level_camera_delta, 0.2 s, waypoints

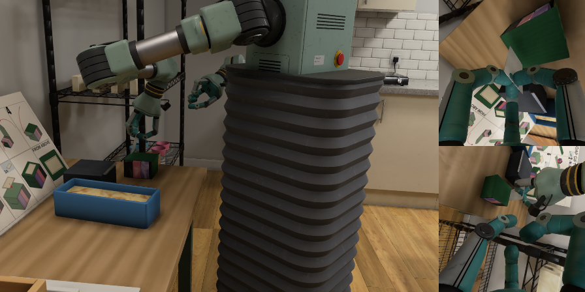R -84 261 1331, -62 52 -59, -74 -63 24, 10, tips 0 0 147, 16 10 108, -17 9 108. L -256 350 1225, -38 93 1, 92 38 -9, 0, tips 0 10 132, 7 -3 132, -4 -2 133. Base. Camera 1258, 1 29 96, 100 -4 0

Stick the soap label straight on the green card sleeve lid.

R500500500500500500501i500501500m500500500 L510518500498501499500t500495497i493503495m509505493 B500500500
